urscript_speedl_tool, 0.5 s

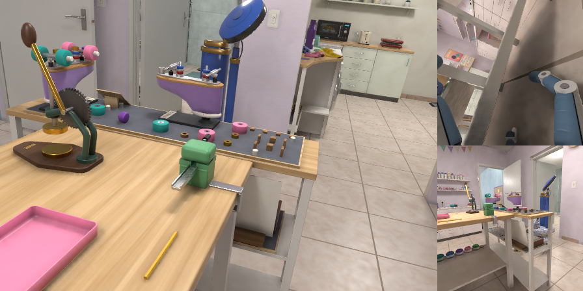R -381 1188 1425, -85 10 -51, 13 99 -3, 142, tips 0 -109 127, 39 22 146, -96 55 128. Base. Camera 1246, 4 39 92, 100 -10 0

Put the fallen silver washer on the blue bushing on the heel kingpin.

speedl(in_tool([0.000, 0.004, 0.001, 0.00, 0.00, 0.00]), a=5)
rq_move(0)
set_thumb([0.000, 0.000, 0.000])
set_index([0.000, 0.000, 0.000])
set_middle([0.000, 0.000, 0.000])
set_base([0.000, 0.000, 0.000])
